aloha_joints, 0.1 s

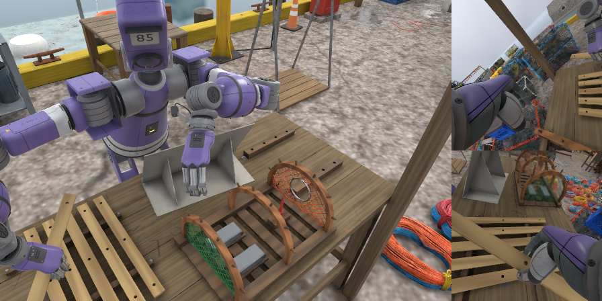R joints 124 89 -100 84 113 -88 -59, 357 -488 162, -36 -13 -92, 48 82 -31, 31, tips 15 21 124, 21 67 125, 4 67 125, -12 66 122. L joints 124 15 -70 98 67 -74 34, 523 -118 370, 22 -6 -97, -65 74 -19, 28, tips 15 -26 124, 21 -69 125, 4 -70 125, -13 -69 122. Torso joints 411. Base. Camera 1006 -425 962, -59 49 -64, 62 78 2
[2.167, 0.260, -1.227, 1.705, 1.161, -1.293, 0.593, 0.30, 0.015, -0.026, 0.124, 0.021, -0.069, 0.125, 0.004, -0.070, 0.125, -0.013, -0.069, 0.122, 2.156, 1.550, -1.747, 1.468, 1.977, -1.529, -1.027, 0.32, 0.015, 0.021, 0.124, 0.021, 0.067, 0.125, 0.004, 0.067, 0.125, -0.012, 0.066, 0.122, 0.411, 0.000, 0.000, 0.000]

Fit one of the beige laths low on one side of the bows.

[2.231, 0.221, -1.239, 1.726, 1.100, -1.386, 0.807, 0.21, 0.015, -0.029, 0.123, 0.021, -0.066, 0.125, 0.004, -0.068, 0.124, -0.013, -0.069, 0.122, 2.203, 1.509, -1.705, 1.545, 1.928, -1.526, -0.721, 0.17, 0.015, 0.038, 0.120, 0.020, 0.058, 0.123, 0.004, 0.063, 0.123, -0.013, 0.063, 0.121, 0.412, 0.000, 0.000, 0.000]
